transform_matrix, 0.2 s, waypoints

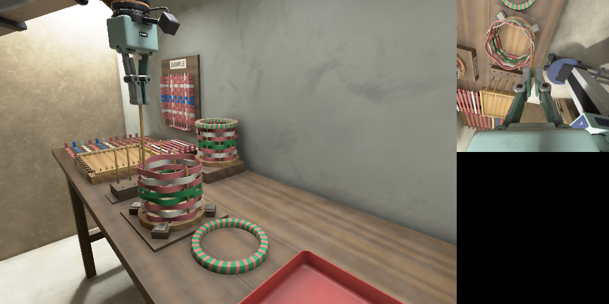R 553 -425 301, 0 0 -100, -95 -31 0, 5. Base. Camera 364 -893 327, 65 71 -28, 74 -67 0
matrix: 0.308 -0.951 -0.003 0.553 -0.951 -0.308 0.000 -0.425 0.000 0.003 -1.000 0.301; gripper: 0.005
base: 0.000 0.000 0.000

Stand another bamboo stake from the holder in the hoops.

matrix: 0.308 -0.951 0.011 0.553 -0.951 -0.308 -0.019 -0.425 0.022 -0.005 -1.000 0.299; gripper: 0.000
